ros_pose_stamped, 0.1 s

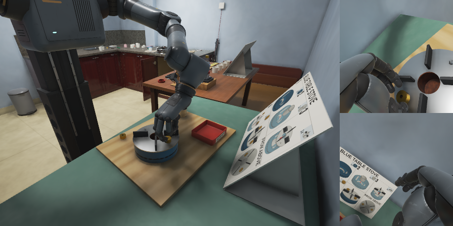R 598 70 558, 0 0 -100, 100 0 0, 96, tips 17 -13 122, 29 106 123, 6 107 125, -18 107 121. L 559 -14 103, 1 1 -100, 20 98 1, 27, tips 17 -25 123, 26 -69 125, 6 -69 124, -13 -40 67. Camera 823 -386 424, -50 73 -47, 83 56 -1
right_pose: {position: {x: 0.5983, y: 0.0696, z: 0.5577}, orientation: {x: 0.707, y: 0.707, z: 0.000, w: 0.000}}
right_gripper: {position: 0.0960}
right_thumb: {thumb_x: 0.0168, thumb_y: -0.0127, thumb_z: 0.1219}
right_index: {index_x: 0.0291, index_y: 0.1059, index_z: 0.1235}
right_middle: {middle_x: 0.0056, middle_y: 0.1070, middle_z: 0.1246}
right_ring: {ring_x: -0.0180, ring_y: 0.1068, ring_z: 0.1211}
left_pose: {position: {x: 0.5592, y: -0.0135, z: 0.1034}, orientation: {x: 0.101, y: 0.995, z: 0.003, w: 0.004}}
left_gripper: {position: 0.0272}
left_thumb: {thumb_x: 0.0170, thumb_y: -0.0251, thumb_z: 0.1230}
left_index: {index_x: 0.0255, index_y: -0.0689, index_z: 0.1246}
left_middle: {middle_x: 0.0056, middle_y: -0.0686, middle_z: 0.1242}
left_ring: {ring_x: -0.0131, ring_y: -0.0404, ring_z: 0.0667}

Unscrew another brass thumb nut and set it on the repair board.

right_pose: {position: {x: 0.5983, y: 0.0691, z: 0.5576}, orientation: {x: 0.707, y: 0.707, z: 0.000, w: 0.000}}
left_pose: {position: {x: 0.5596, y: -0.0144, z: 0.1039}, orientation: {x: 0.226, y: 0.974, z: 0.002, w: 0.000}}
left_thumb: {thumb_x: 0.0170, thumb_y: -0.0250, thumb_z: 0.1231}
left_index: {index_x: 0.0252, index_y: -0.0685, index_z: 0.1245}
left_middle: {middle_x: 0.0056, middle_y: -0.0682, middle_z: 0.1242}
left_ring: {ring_x: -0.0132, ring_y: -0.0404, ring_z: 0.0662}
